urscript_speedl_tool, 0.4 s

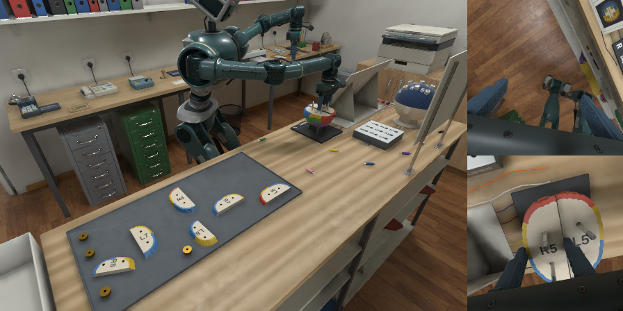R 423 517 1183, 0 100 -1, -78 0 -62, 56. L 323 358 1535, 0 100 0, -12 0 -99, 110. Base. Camera 642, -1 56 83, 100 2 0

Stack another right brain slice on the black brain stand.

speedl(in_tool([0.000, 0.000, 0.001, 0.00, 0.00, 0.00]), a=5) # right
rq_move(91) # right
speedl(in_tool([0.000, 0.000, 0.000, 0.00, 0.00, 0.00]), a=5) # left
rq_move(0) # left
set_base([0.000, 0.000, 0.000])
